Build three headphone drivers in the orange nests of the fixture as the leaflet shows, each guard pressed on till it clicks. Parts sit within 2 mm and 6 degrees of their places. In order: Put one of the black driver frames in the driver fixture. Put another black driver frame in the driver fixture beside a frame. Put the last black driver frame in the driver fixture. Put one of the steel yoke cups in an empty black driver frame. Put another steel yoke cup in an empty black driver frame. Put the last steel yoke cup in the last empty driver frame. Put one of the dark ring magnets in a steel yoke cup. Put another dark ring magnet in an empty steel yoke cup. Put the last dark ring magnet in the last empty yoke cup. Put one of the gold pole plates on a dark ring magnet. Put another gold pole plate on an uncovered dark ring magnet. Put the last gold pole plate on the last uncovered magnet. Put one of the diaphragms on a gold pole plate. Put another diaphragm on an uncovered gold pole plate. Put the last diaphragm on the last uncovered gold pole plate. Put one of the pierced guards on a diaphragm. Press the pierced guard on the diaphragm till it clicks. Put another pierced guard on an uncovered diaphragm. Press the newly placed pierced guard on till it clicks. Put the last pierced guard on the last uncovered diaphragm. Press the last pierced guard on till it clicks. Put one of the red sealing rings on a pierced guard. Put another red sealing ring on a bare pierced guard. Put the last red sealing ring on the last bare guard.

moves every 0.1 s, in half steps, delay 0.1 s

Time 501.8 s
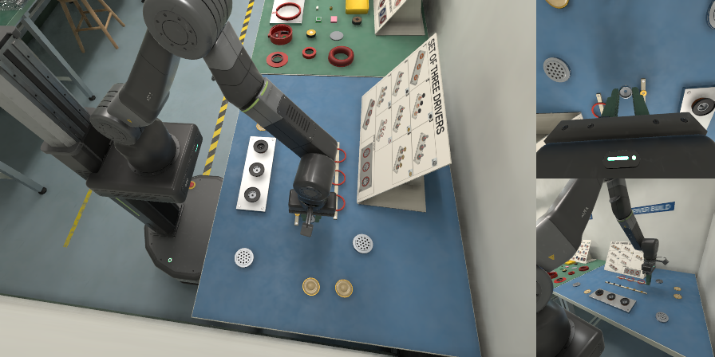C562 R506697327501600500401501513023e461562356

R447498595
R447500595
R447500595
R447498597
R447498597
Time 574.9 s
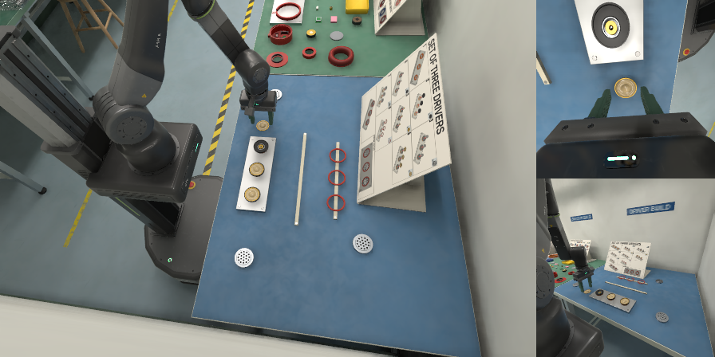C562 R473705414500600500401500514053e447558415

R500518500
R500510500
R498508499
R498508499
R499504498
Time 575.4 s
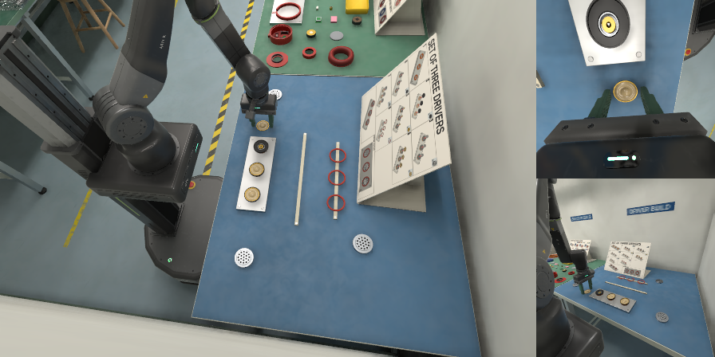C562 R473709414500600500401500514053e450561418

hold
hold
hold
R498498499499500498497
hold
hold
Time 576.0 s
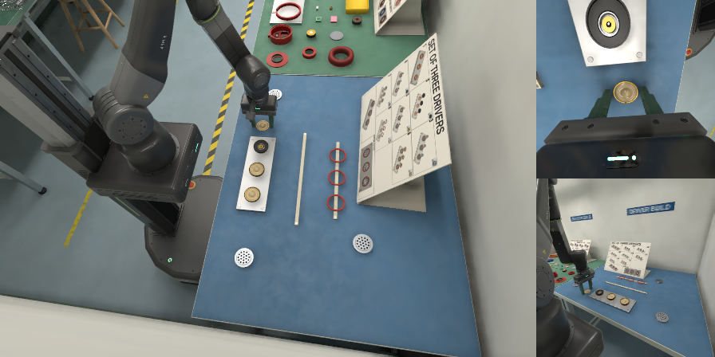C562 R473709414501600500401501514053e450561418

R499500498
R499500498500500500497
hold
R498498499500500500497
hold
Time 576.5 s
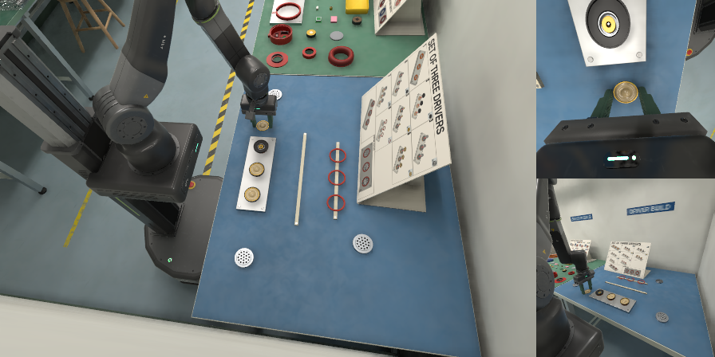C562 R473709414501600500401501514044e450561418

R499498498500500500497
hold
hold
R498500501
hold
hold
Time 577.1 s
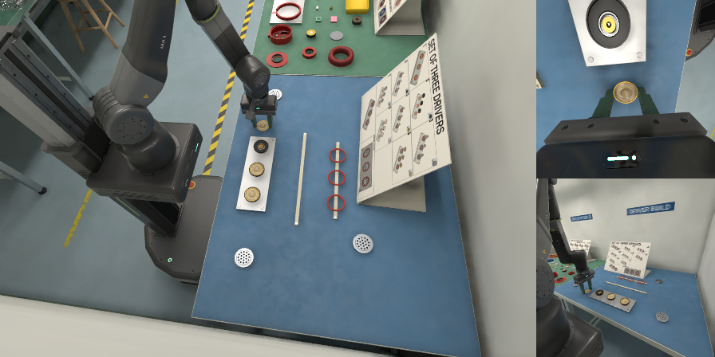C562 R473709414500600499401501514044e450561418

hold
hold
hold
R499498496
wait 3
R499482498500500500494
R499462496
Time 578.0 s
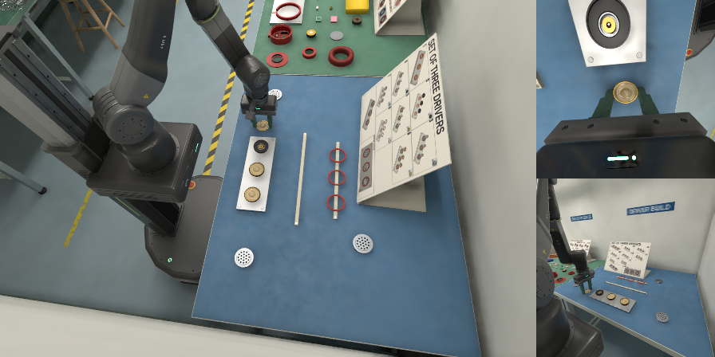C562 R473709414500600499401500514044e449560417

R498450484
R496450470
R496462447
R495476429
R496490416
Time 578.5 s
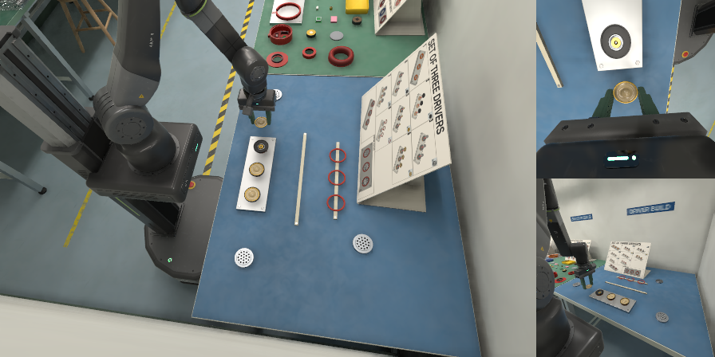C562 R473698406500600500401500514044e442551405

R496500416
R497508435500500500500
R497514457
R499514480
R498512494
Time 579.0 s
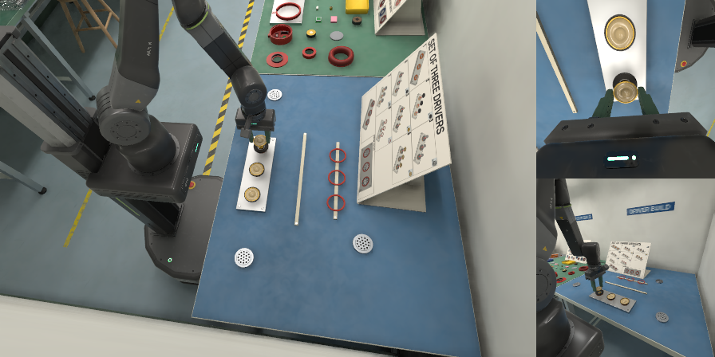C562 R472699389500600500401500514044e448552397

R498508501
hold
hold
hold
R499504498
R499510498
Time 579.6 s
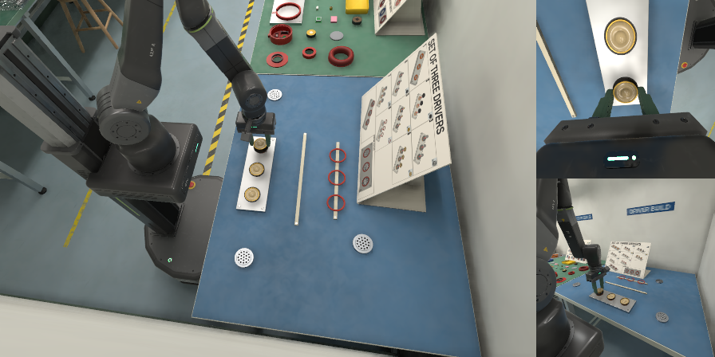C562 R472701389500600500401500514044e449553398

R498512499
R498510501
hold
hold
hold
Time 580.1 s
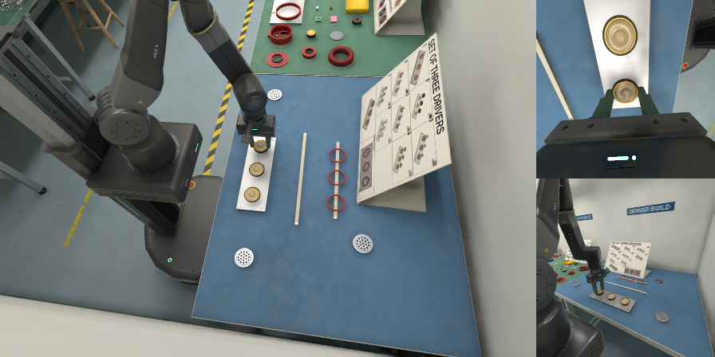C562 R472703389500600500401500514044e451555399

R498500499500500500510
hold
hold
R499498498
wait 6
R501482496500500500508
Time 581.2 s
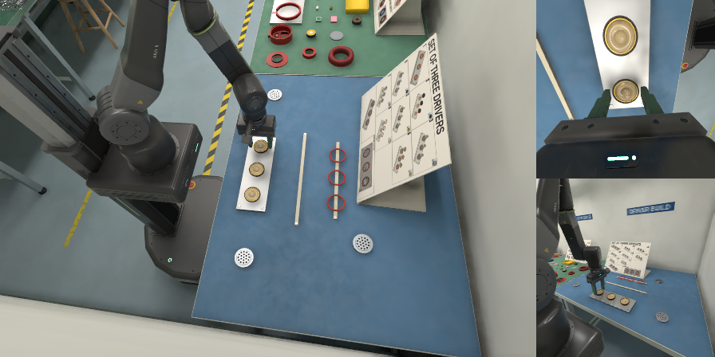C562 R472703389500600500401500514054e451555399

R508466490
R527468468
R547480444
R561490426
R569496417
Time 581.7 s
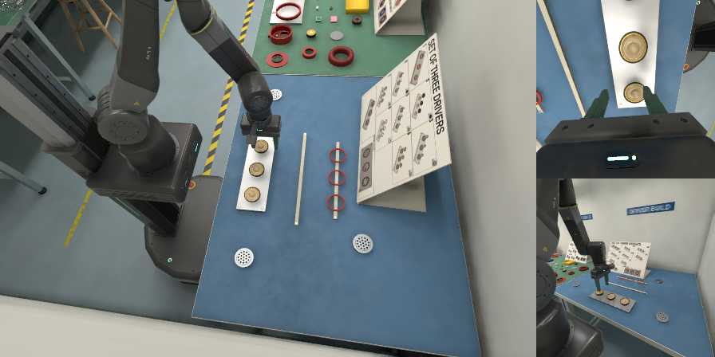C562 R480697380500600500401500514062e450552388

R570498415
R570498415
R571500417
R571500417
R571498417
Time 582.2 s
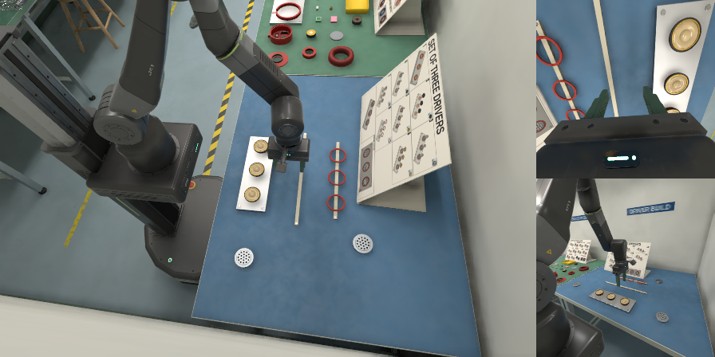C562 R500697358500600500401500514062e459558373

R569498417
R569498417
R571500417
R571500417
R569498417
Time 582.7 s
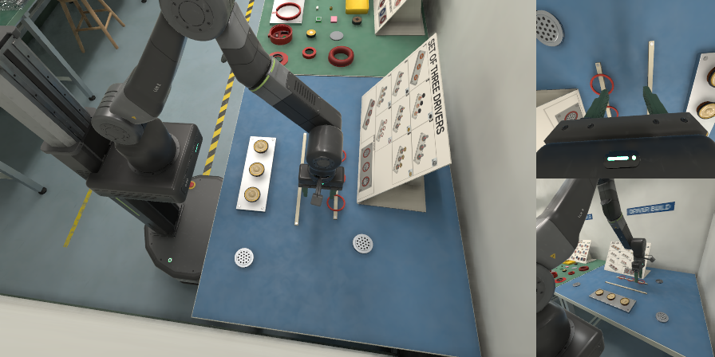C562 R519697335500600500401500514062e468568360

R569498417
R571500417
R568506420
R561514428
R544524447
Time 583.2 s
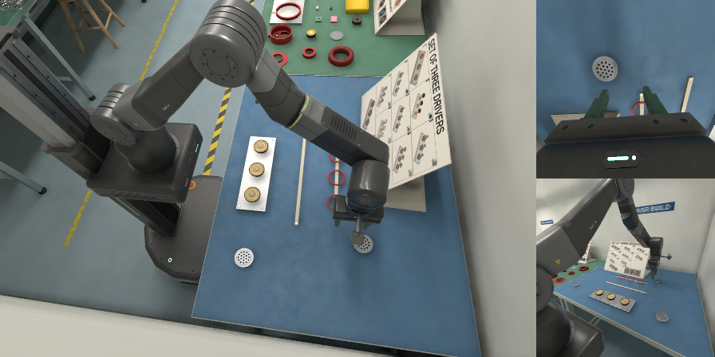C562 R538698313500600500401500514062e477583348

R527528470
R511524489
R501516498
R498508501
hold
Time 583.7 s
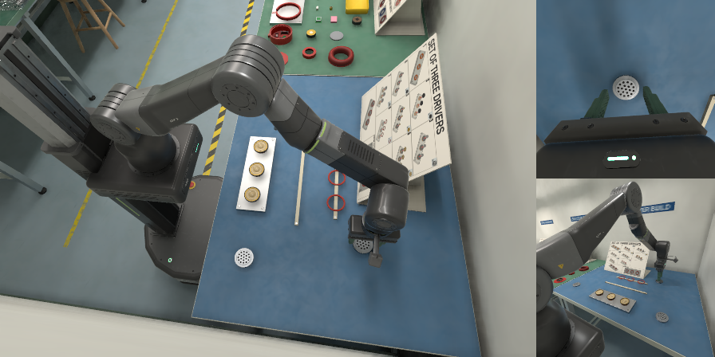C562 R543704306500600500401500514062e480590345

hold
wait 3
R499498502
R499498504
hold
hold
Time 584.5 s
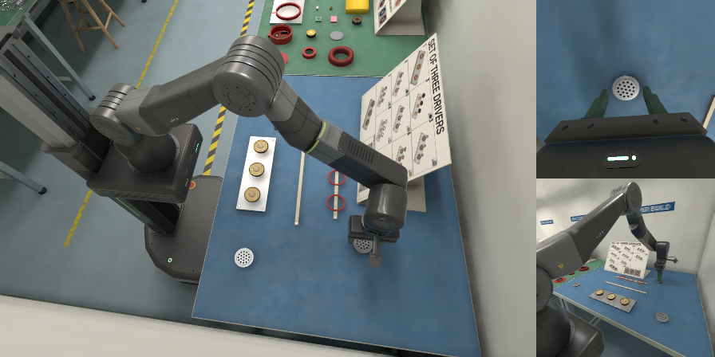C562 R544705307500600500401500514062e480590346

hold
R499510502
R497518503
R499516502
R498508501
R498508501
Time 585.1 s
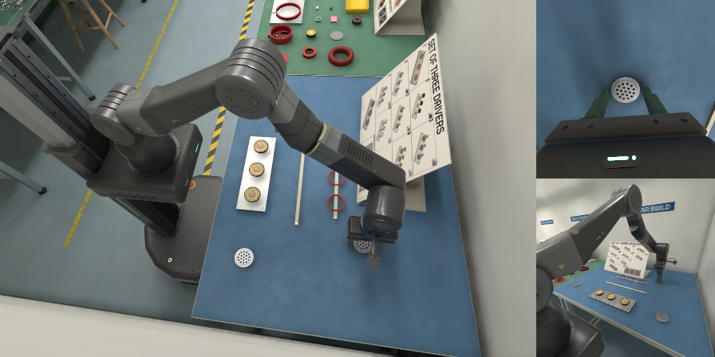C562 R544708307500600500401500514062e481591345

R498508501
R499506502
hold
hold
hold
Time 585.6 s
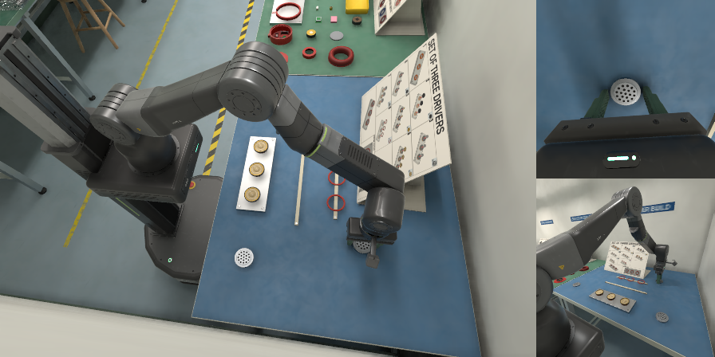C562 R543709307500600500401500514062e482592345

R498498501500500500487
hold
hold
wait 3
R498488501
R498470501500500500495
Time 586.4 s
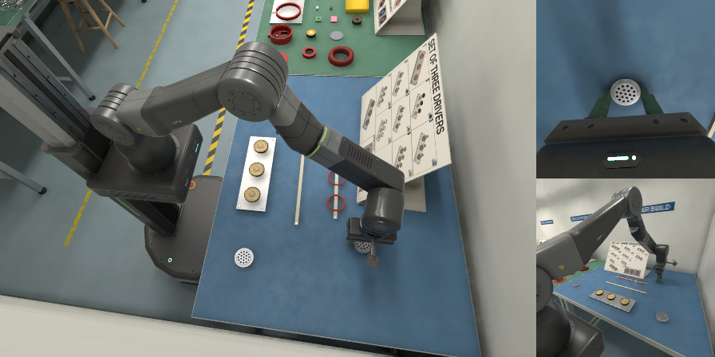C562 R543709307500600500401500514053e482592345

R488454507
R469448517
R448452529
R425468539
R412482544
